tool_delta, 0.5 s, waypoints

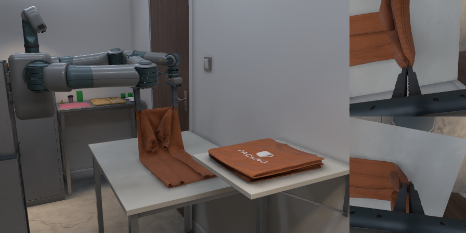R -205 336 1649, 4 100 8, -41 -5 91, 7. L -3 337 1739, 4 100 7, -41 -5 91, 5. Base. Camera 1411, 0 23 97, 100 1 0

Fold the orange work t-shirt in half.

R500502500500500500499 L500502500500500500495 B500452501
